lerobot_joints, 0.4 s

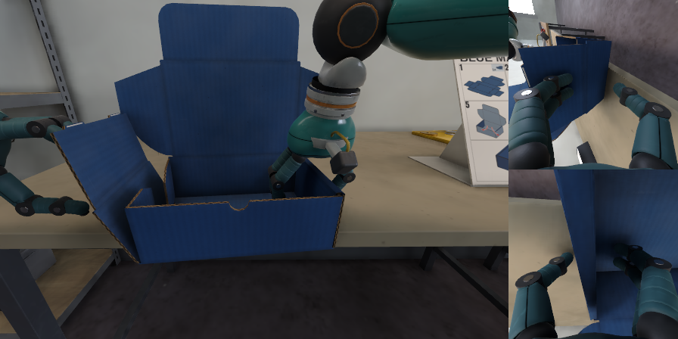R joints 90 51 -70 112 65 -83 -16, 494 -86 802, 24 5 -97, -12 99 2, 59, tips 0 -39 145, 12 38 147, -12 38 146. L joints 27 80 -16 112 133 -51 -77, 425 212 863, 12 -87 -48, -5 48 -87, 59, tips 0 39 145, 12 -38 146, -12 -38 147. Torso joints 408. Base. Head 0 22. Camera 191 0 974, 93 0 -37, 0 -100 0
{"right_j1.pos": 90.3, "right_j2.pos": 51.2, "right_j3.pos": -69.7, "right_j4.pos": 112.0, "right_j5.pos": 65.2, "right_j6.pos": -82.9, "right_j7.pos": -15.6, "right_grip.pos": 47, "right_thumb_x.pos": 0.0, "right_thumb_y.pos": -38.6, "right_thumb_z.pos": 145.2, "right_index_x.pos": 11.5, "right_index_y.pos": 37.8, "right_index_z.pos": 146.7, "right_middle_x.pos": -11.5, "right_middle_y.pos": 37.9, "right_middle_z.pos": 146.5, "left_j1.pos": 27.4, "left_j2.pos": 79.9, "left_j3.pos": -16.0, "left_j4.pos": 111.8, "left_j5.pos": 133.0, "left_j6.pos": -51.1, "left_j7.pos": -76.6, "left_grip.pos": 47, "left_thumb_x.pos": 0.0, "left_thumb_y.pos": 38.7, "left_thumb_z.pos": 145.2, "left_index_x.pos": 11.5, "left_index_y.pos": -37.8, "left_index_z.pos": 146.4, "left_middle_x.pos": -11.5, "left_middle_y.pos": -37.7, "left_middle_z.pos": 146.7, "t1.pos": 407.7, "forward.pos": 0.0, "left.pos": 0.0, "turn_left.pos": 0.0, "pan.pos": -0.1, "tilt.pos": 22.0}

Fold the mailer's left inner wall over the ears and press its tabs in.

{"right_j1.pos": 90.1, "right_j2.pos": 49.9, "right_j3.pos": -71.2, "right_j4.pos": 111.1, "right_j5.pos": 63.6, "right_j6.pos": -83.5, "right_j7.pos": -15.0, "right_grip.pos": 53, "right_thumb_x.pos": 0.0, "right_thumb_y.pos": -38.8, "right_thumb_z.pos": 145.2, "right_index_x.pos": 11.5, "right_index_y.pos": 51.8, "right_index_z.pos": 149.3, "right_middle_x.pos": -11.5, "right_middle_y.pos": 38.4, "right_middle_z.pos": 146.4, "left_j1.pos": 37.1, "left_j2.pos": 77.0, "left_j3.pos": -24.3, "left_j4.pos": 112.8, "left_j5.pos": 127.6, "left_j6.pos": -49.2, "left_j7.pos": -70.3, "left_grip.pos": 48, "left_thumb_x.pos": 0.0, "left_thumb_y.pos": 38.9, "left_thumb_z.pos": 145.2, "left_index_x.pos": 11.5, "left_index_y.pos": -38.8, "left_index_z.pos": 146.3, "left_middle_x.pos": -11.5, "left_middle_y.pos": -38.0, "left_middle_z.pos": 146.7, "t1.pos": 407.4, "forward.pos": 0.0, "left.pos": 0.0, "turn_left.pos": 0.0, "pan.pos": -0.1, "tilt.pos": 22.0}
